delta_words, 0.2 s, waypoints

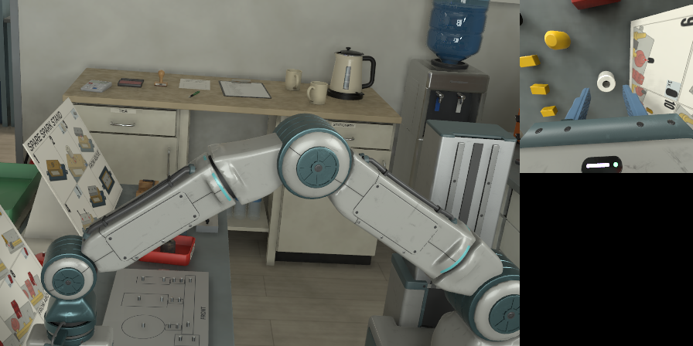R -217 667 799, -1 100 0, -100 -1 -8, 52. Base. Camera 734, 3 34 94, 100 -9 0

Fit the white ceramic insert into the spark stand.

R right 1 down 2 tipaway 0 B500500500
